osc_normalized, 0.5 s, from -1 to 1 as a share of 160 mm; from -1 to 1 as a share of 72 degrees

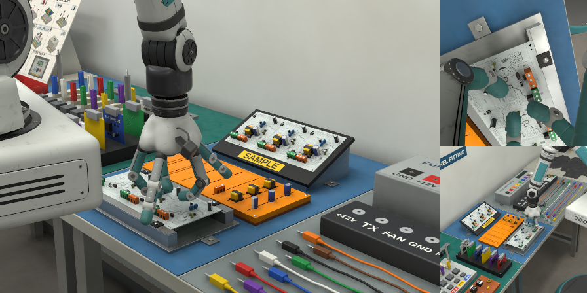R 403 207 43, 0 0 -100, -42 91 0, 30, tips 0 -23 133, 112 -37 130, 14 19 133, -13 19 133, -113 -37 129. Base. Camera -56 -691 488, 50 80 -33, 85 -52 1

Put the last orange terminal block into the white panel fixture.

[0.465, 0.215, -0.001, -0.002, 0.003, 0.559, 0.63, 0.000, 0.000, 0.000, 0.000, 0.000, 0.000, 0.000, 0.000, 0.000, 0.000, 0.000, 0.000, 0.000, 0.000, 0.000, 0.000, 0.000, 0.000]
